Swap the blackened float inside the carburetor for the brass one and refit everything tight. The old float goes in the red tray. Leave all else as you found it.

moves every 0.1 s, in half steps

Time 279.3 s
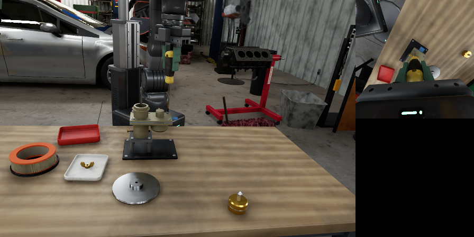C522 R499538449501600500572500431031e483463538

R498506501498382501500
R500504500498390501500
R500498500500430500500
R500492500500480500500
R500490500500542500500
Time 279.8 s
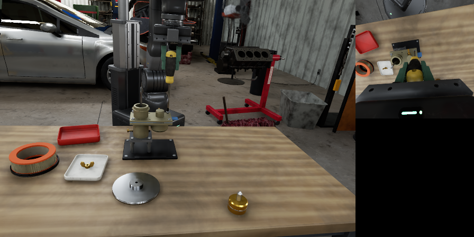C522 R499538449500600501600500506031e483463538

R502494499498590501500
R502498499500610500500
R502500499500614500500
R500500500500616500500
R500500500500616500500
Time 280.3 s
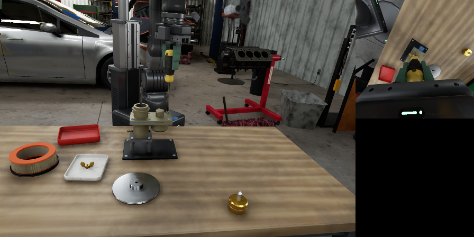C522 R499537448500600500562500422031e483463538

R500498500500614500500
R500498500500614500500
R500500500500616500500
R500500500500616500500
R500498500501614502500
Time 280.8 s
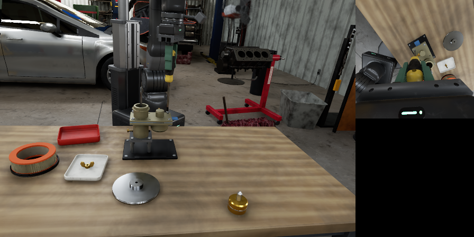C522 R499537448500600500461500408031e483463538

R498498501500614500500
R498500501500616500500
R498500501500616500500
R498498501500614500500
R499498503500614500500
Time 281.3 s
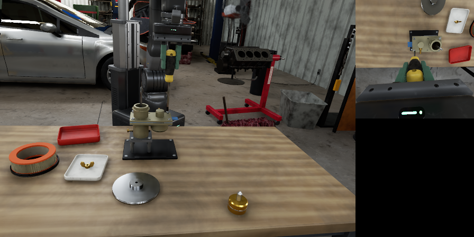C522 R498537448500600500401500490031e483463538

R499498503500616500500
R499500503500616500500
R499500503500616500500
R500498504500614500500
R500498504500614500500
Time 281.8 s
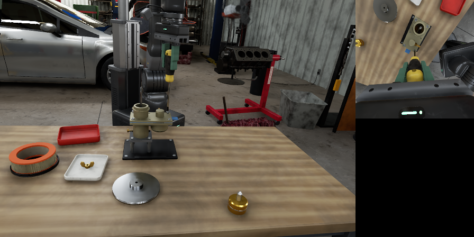C522 R498537448500600500443500582031e483463538

R499500503498608501500
R501506502498568501500
R501512502500524500500
R501508502500504500500
hold
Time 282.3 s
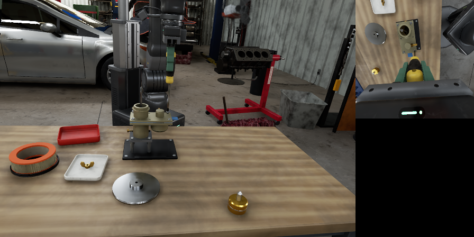C522 R498538448500600500492500600031e483463538

hold
hold
R500506500502452499500
R500506500502404499500
R500506500500384500500
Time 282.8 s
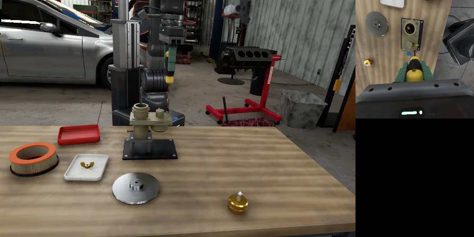C522 R498538448500600500460501591031e483463538

R502506499501384502500
R502506499501384502500
R502506499501382502500
R500506500501382502500
R500506500501382502500
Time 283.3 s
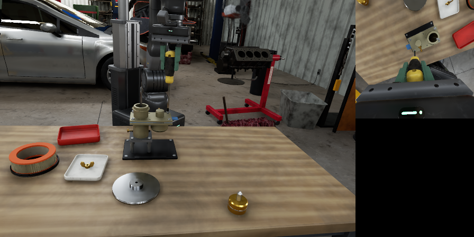C522 R498538448501600499400501509031e483463538

R501506502501382502500
R501506502501382502500
R501506502501382502500
R501506502501384502500
R501506502499384503500
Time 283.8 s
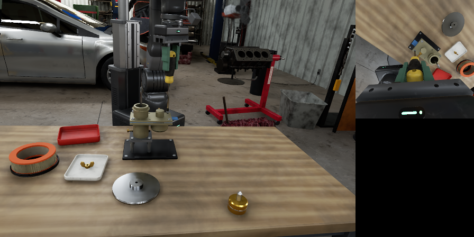C522 R499538448501600500445501417031e483463538

R501506502499382503500
R501506502499382503500
R499506503499382503500
R499506503498382501500
R498506501500382500500
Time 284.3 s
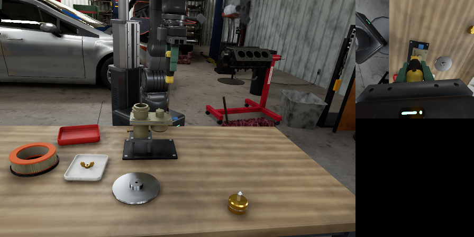C522 R499538449500600500547500412031e483463538

R498506501500382500500
R498506501498384501500
R499506503498384501500
R498504501498390501500
R500498500500430500500
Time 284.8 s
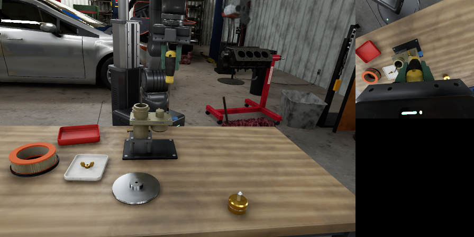C522 R499538449500600500600500496031e483463538

R500492500500480500500
R500490500500542500500
R500494500498590501500
R502498499500610500500
R502500499500614500500
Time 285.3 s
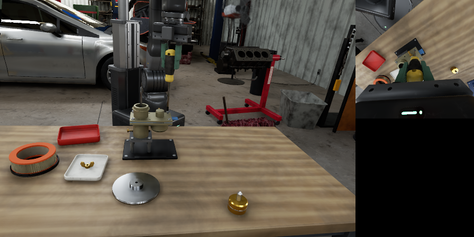C522 R499537449500600500589500455031e483463538

R502500499500614500500
R500500500500614500500
R500498500500616500500
R500498500500616500500
R500500500500614500500
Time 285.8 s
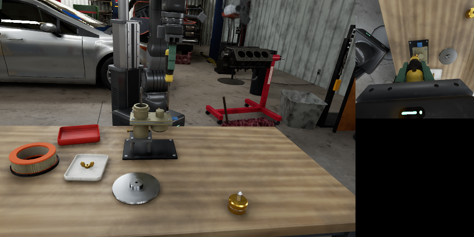C522 R499537448500600500503500400031e483463538

R500500500500614500500
R498498501500616500500
R498498501500616500500
R498500501500616500500
R498500501500614500500
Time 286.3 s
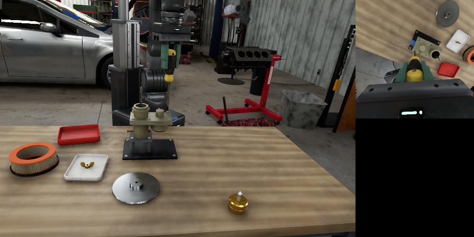C522 R499537448500600500414500450031e483463538

R498498501500614500500
R499498503500616500500
R499500503500616500500
R499500503500614500500
R499498503500614500500
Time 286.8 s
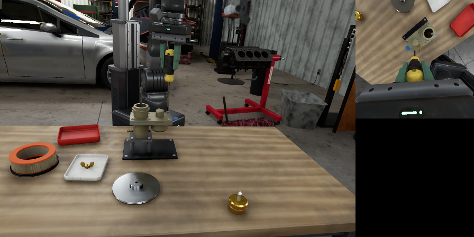C522 R498537448500600500414500551031e483463538

R499498503500616500500
R500498504500616500500
R502500504500608500500
R501506502500568500500
R501512502
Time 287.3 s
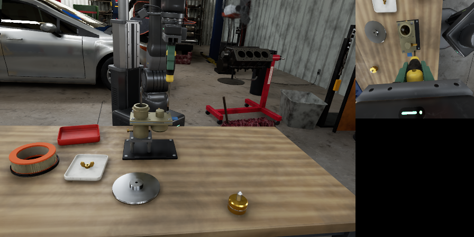C522 R498537448500600500487500599031e483463538

R501510502
R501506502500500500500
R501506502
hold
hold
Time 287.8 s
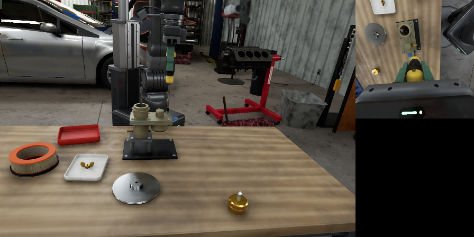C522 R498538448500600500492500600031e483463538

R500506500500454500500
R500506500500408500500
R500506500500390500500
R502506499501388502500
R502506499501388502500
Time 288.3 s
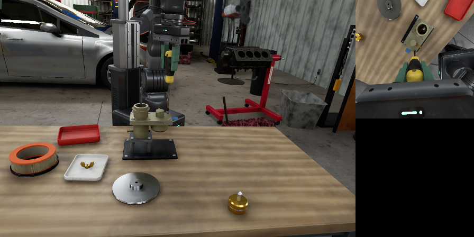C522 R498538448500600499421501561031e483463538

R502506499501388502500
R500506500501388502500
R500506500501388502500
R501506502501388502500
R503506501501388502500
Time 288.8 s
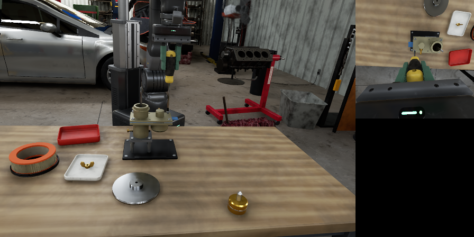C522 R499538448501600499403501474031e483463538

R503506501501386502500
R501506502501386502500
R501506502501388502500
R501506502499388503500
R499506503499388503500
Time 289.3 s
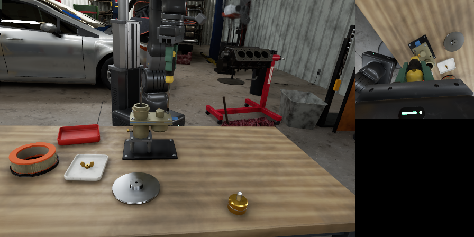C522 R499538448501600500472500404031e483463538

R499506503498388501500
R499506503498388501500
R498506501499388503500
R498506501499388503500
R498506501500388500500
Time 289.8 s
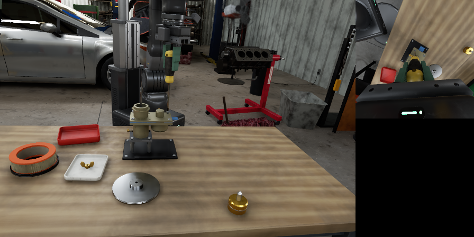C522 R499538449500600500567500426031e483463538

R498506501498388501500
R498504501498394501500
R500498500498432501500
R500490500500482500500
R502480499500542500500
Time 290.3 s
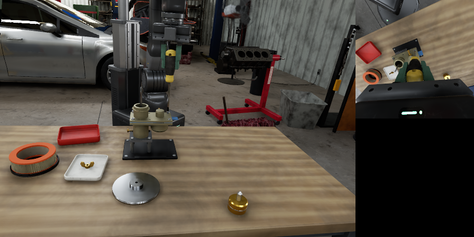C522 R499537449500600500598500481031e483463538

R502474499498588501500
R501472502500610500500
R500470500500614500500
R501472497500614500500
R501474497500614500500
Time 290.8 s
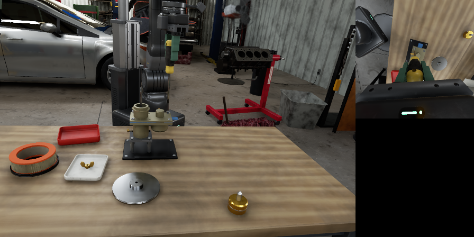C522 R499530448500600500545500411031e482463539

R500480496500616500500
R500484491500616500500
R501492484500614500500
R501496479502614499500
R501498479502614499500
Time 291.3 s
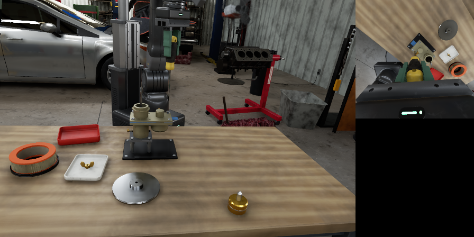C522 R499526444500600500435501424031e484464536

R501498479500614500500
R501500479498614501500
R501500479500614500500
R501498479500616500500
R501500479500616500500
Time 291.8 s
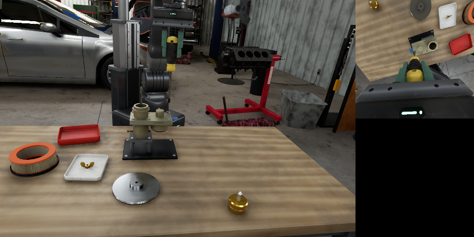C522 R499527438500600500402500520031e485464530

R500500482500614500500
R502502486500614500500
R502508490500614500500
R502514495498614501500
R500518500498616501500
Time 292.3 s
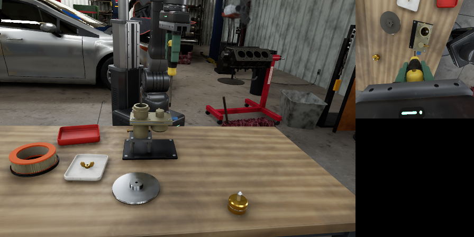C522 R500529435500600500470500595031e486465526

R500520504500616500500
R502522504500614500500
R502524504500614500500
R502526504498614501500
R502524504498606501500
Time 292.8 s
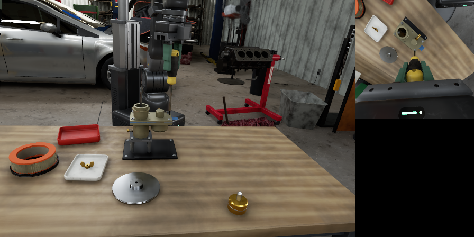C522 R500536435500600500568500573031e487465526

R502516504500568500500
hold
R499498503500504500500
hold
hold
R502502504
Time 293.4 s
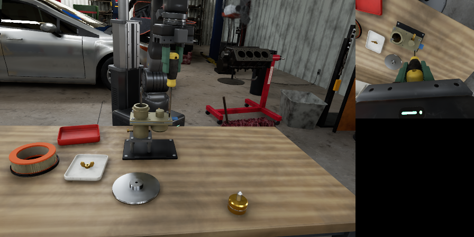C522 R500537435500600500582500558031e487465526

R500504504
R500510504
R499512503498492501500
R500508500500452500500
R498506501500408500500
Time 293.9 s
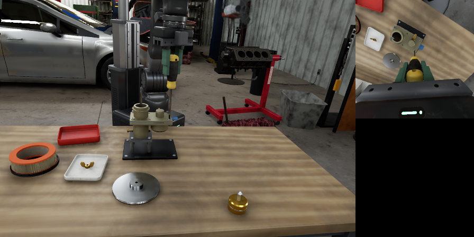C522 R500539436500600500573500569031e487465526

R498506501500386500500
R500506500500380500500
R499506498501380502500
R499506498503380501500
R500504500502380499500
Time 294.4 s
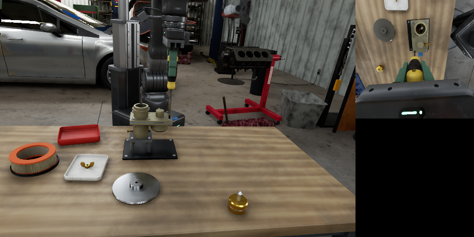C522 R500539435500600499474501596031e487465526

R500504500500382500500
R503504501501380502500
R502504499501380502500
R502504499503380501500
R503504501501382502500
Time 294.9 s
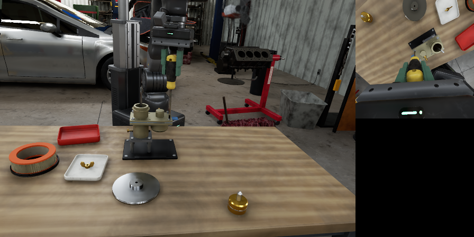C522 R500539434501600500402501520031e487465525

R504504503501382502500
R502504504501380502500
R501504502501380502500
R502504504501380502500
R502504504501382502500
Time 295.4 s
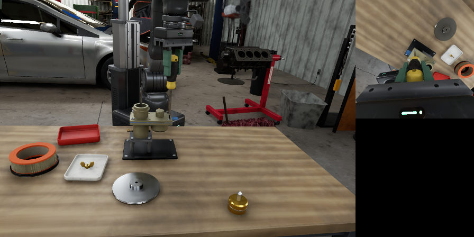C522 R501539434501600500429501429031e487465525

R500504504501382502500
R500504504501380502500
R500504504499380503500
R500504504499380503500
R499504503501382502500
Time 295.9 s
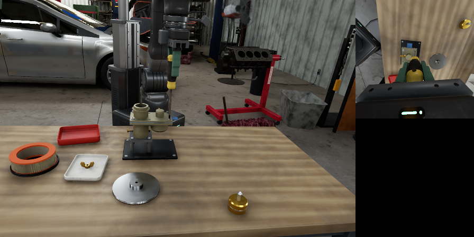C522 R501539435500600500541500409031e487465525

R497504504500382500500
R497504504500380500500
R497504504498380501500
R499502503498388501500
R498496501500430500500
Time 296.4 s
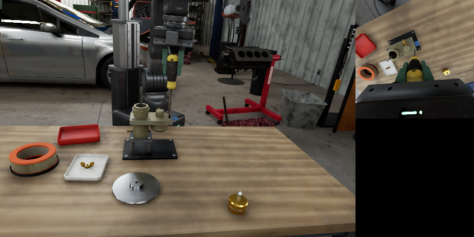C522 R501539436500600500600500493031e487465526

R500490500500482500500
R503490501500542500500
R503494501500590500500
R502498499500612500500
R502498499501614502500
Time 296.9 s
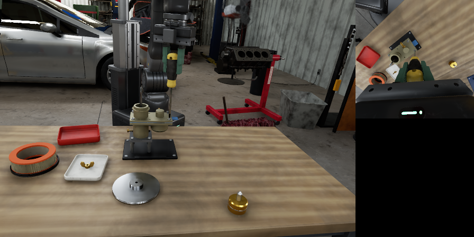C522 R501538435500600500587500451031e487465526

R500498500501614502500
R500498500500614500500
R500500500500616500500
R500500500500616500500
R500498500500614500500
